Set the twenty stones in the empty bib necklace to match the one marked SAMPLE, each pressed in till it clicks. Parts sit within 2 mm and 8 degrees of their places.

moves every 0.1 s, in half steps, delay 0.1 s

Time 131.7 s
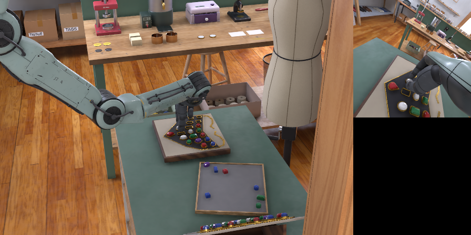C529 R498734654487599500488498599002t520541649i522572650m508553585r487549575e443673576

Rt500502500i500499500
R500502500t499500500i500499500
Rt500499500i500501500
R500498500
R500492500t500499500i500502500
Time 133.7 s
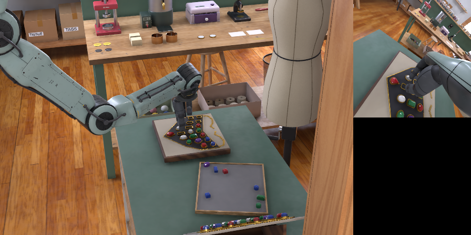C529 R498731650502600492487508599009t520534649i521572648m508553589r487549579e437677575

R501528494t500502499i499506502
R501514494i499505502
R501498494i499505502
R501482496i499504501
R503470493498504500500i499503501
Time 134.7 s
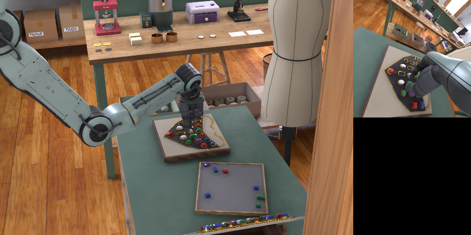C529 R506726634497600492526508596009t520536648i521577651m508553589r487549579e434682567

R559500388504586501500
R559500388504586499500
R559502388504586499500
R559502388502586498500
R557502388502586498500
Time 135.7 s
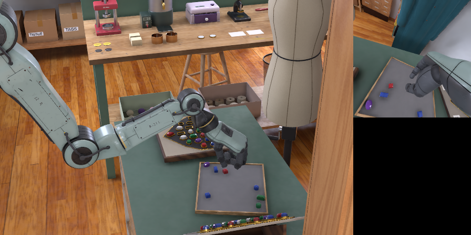C529 R538726574501599510594503467009t520536648i521576650m508553589r487549579e427689551

R556510395499584494500
R550518404497576496500
R542526418495566497500
R531528443497548496500
R519526463497532496500
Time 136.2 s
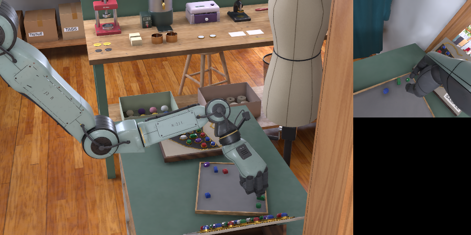C529 R552731548511599506550500414009t520536648i521576650m508553589r487549579e441682551

R509514482
R501504496498504500500
hold
hold
R500510502
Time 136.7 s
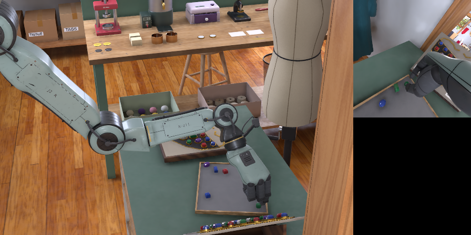C529 R554734544512599504541499409009t520536648i521576650m508553589r487549579e446679551

R502518502
R502520500
R500520500
R498518500
R500512500
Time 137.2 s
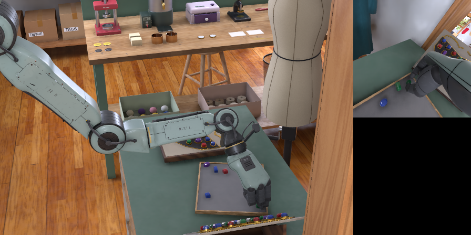C529 R554739545512599504541499409009t520536648i521576650m508553589r487549579e447678551

R500506500
hold
Rt500500501
hold
Ri500499500
Rt500503500i500496500
Rt500505500
Ri501496501
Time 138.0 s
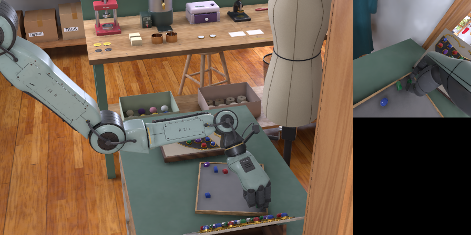C529 R554739545512599504542499409008t520537649i521575650m508553589r487549579e447678551

Rt500505499i500498500m500499499
Rt500505499i500498499m500499497r500500498
Rt500506499i500496499m500500496r500500497
R500502498t500505499r500500497
R500498498r500500498
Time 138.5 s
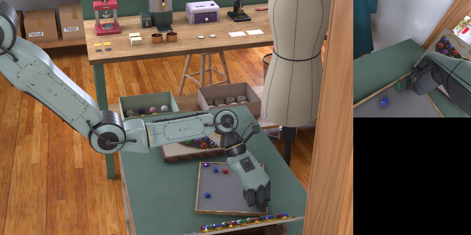C529 R554739545512599504542499409003t519540649i521572650m508552587r487549578e447678551

R500494500m500500499
R500492500t500503499i500497499
R500492500i500498499
R500496500m500500501r500500501
hold
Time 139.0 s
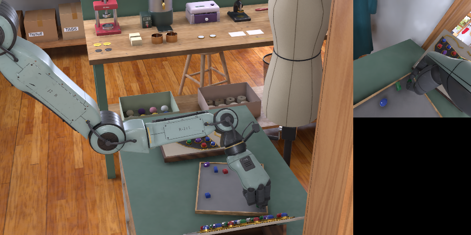C529 R554738544512599504541499409003t519541649i521572650m508553585r487549576e446678551

Ri501497499
R500498500t501504499i501496499
R500488500m500500499r500500499
R497478505
R487478527500498500500r500500498
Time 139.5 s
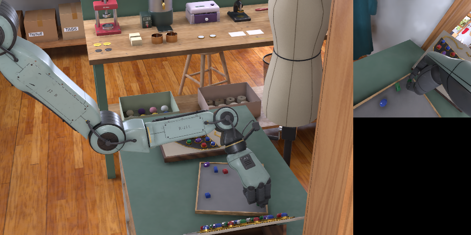C529 R554736545512599504542499409002t519541649i522572650m508553586r487549576e446678551

R476484554500494500500
R462492581498490500500
R452496602498488500500
R447500611500486500500
R449500611500486500500
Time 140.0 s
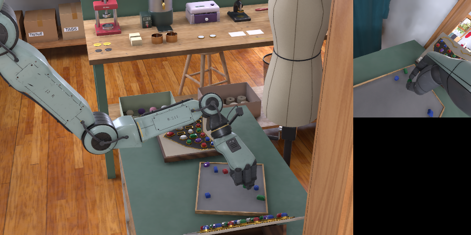C529 R545733565512599504549498413002t519541649i522572650m508553585r487549575e439682557

R449502611500486500500
R447502611500488500500
R447494611500486500500
R449486611500486502500
R451482608500488502500
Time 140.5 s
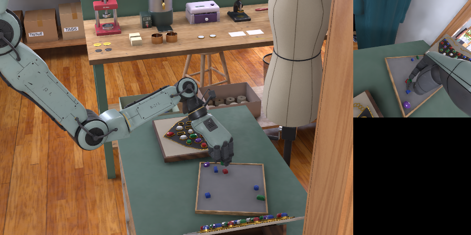C529 R530732595512599505560496420002t519541649i522572650m508553585r487549575e430684566

R451480608500488500500
R449486611500486500500
R449496611500486500500
R449500611500486502500
R449500611500486502500
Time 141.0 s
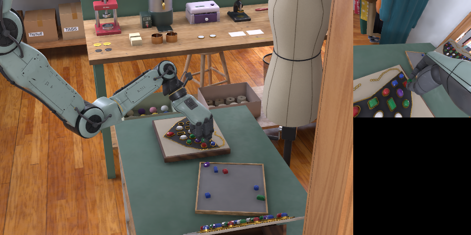C529 R516729625512599505569495428002t519541649i522572650m508553585r487549575e426682578

R449500609502486500500
R448500607502486500500
R453498600500488500500
R459500588500490500500
R469506566502492500500
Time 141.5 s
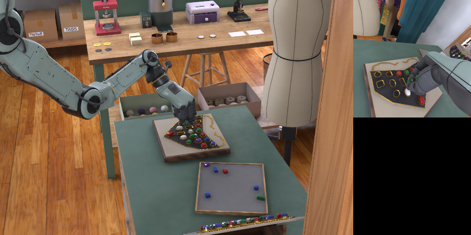C529 R502729654512599506577494436002t519541649i522572650m508553585r487549575e423675593

R480510541502494502500
R491508518
hold
hold
hold
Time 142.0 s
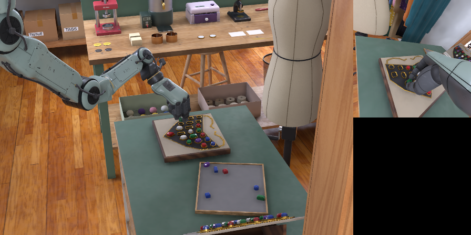C529 R498731662511599507579495439002t519541649i522572650m508553585r487549575e422671599

R502508498502500502500
R502514498503500505500
R502514498
R502510500
R500508500
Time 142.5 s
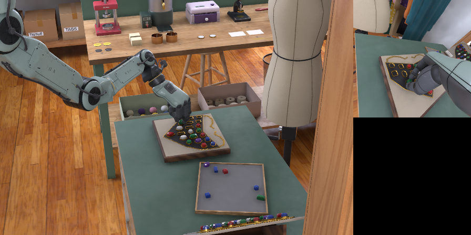C529 R498733662509599508579498439002t519541649i522572650m508553585r487549575e423671599

R500504500
R500502500
hold
hold
R500502500t501503499i500497499m500500499
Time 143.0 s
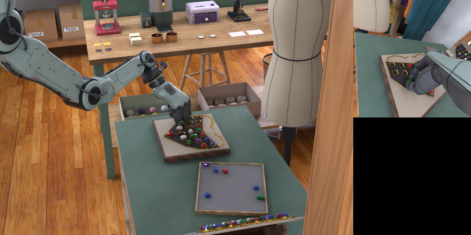C529 R498734662509599509579498439002t519541649i522572650m508553585r487549575e423671599

Rt500501500i500499500
Rt500499500i500501500m500500501
R500498500m500500501
R500494500t500499500i500501500
R500488500t500499500i500501500
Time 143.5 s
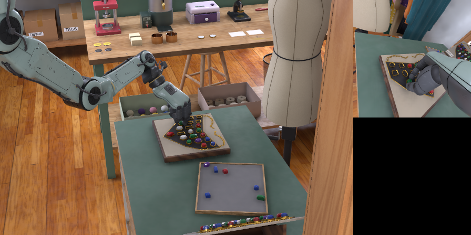C529 R498734662509599508579498439004t519539649i522573650m508553585r487549575e423671599

R500480500t500497500i499503500
R498478500501500504500t500495500i499505500m500500501r500500502
R488482509498498519500i499504500m500500502r500500503
R477488519494498532500m500500502r500500504
R484498513495498526500m500500502
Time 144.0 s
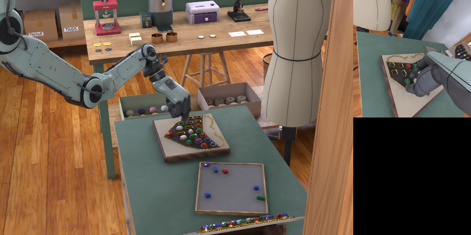C529 R496730664499600508580505440011t519535649i521577650m508553587r487549577e424669600

R495510505r500500502
R500516498m500499502
R498518498500500500500
R498526500
R498534500
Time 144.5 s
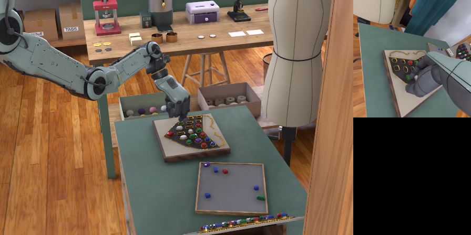C529 R495731665493600506579510440011t519534649i521576650m508552589r487549579e427664603

R496534501i499503501
Ri499505501
hold
Ri499506502
R495528503t500502500i499505502
R496514503t500504499i499503501
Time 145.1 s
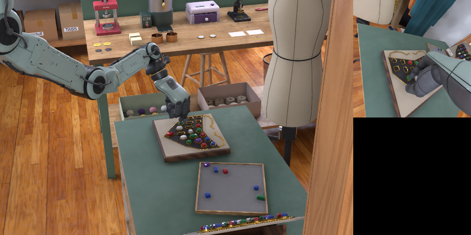C529 R495731664494600506579508440010t519534649i521575649m508552590r487549579e427664604

R496500501t501513497i501494499m500500498r500500498
R498484500t502521494i503484495m500499496r500500496
R501470496500502502500t502520494i503481494
R513472473502506500500t500491502i499506502m500500502r500500502
R525488444502512498500t499486504m500500503
